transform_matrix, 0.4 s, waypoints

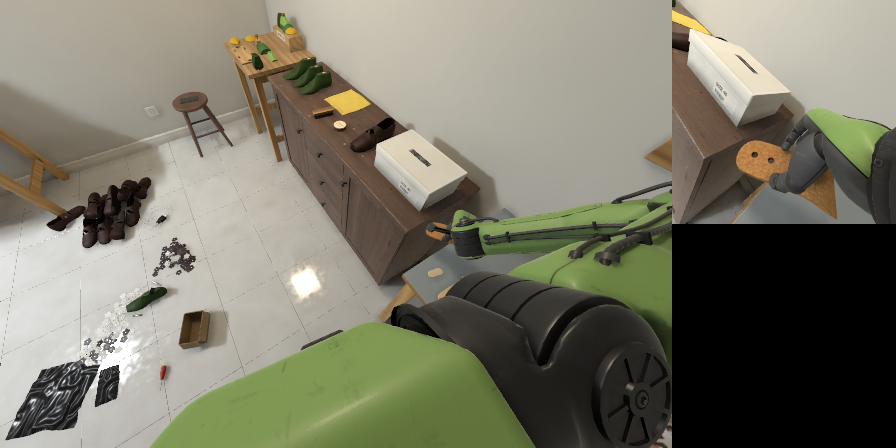R 311 -495 122, 12 -12 -99, 54 -83 17, 25, tips 16 20 124, 16 75 125, 6 45 64, -10 42 56. Base. Head -22 58. Camera 114 -26 742, 49 -20 -85, -38 -93 0
matrix: 0.835 0.537 0.117 0.311 0.549 -0.827 -0.123 -0.495 0.030 0.167 -0.985 0.122; gripper: 0.025; thumb: 0.016 0.020 0.124; index: 0.016 0.075 0.125; middle: 0.006 0.045 0.064; ring: -0.010 0.042 0.056
base: 0.000 0.000 0.000
head: -0.384 1.012

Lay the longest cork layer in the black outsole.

matrix: 0.550 0.835 0.011 0.294 0.821 -0.543 0.177 -0.343 0.154 -0.088 -0.984 0.123; gripper: 0.009; thumb: 0.016 0.031 0.122; index: 0.017 0.063 0.123
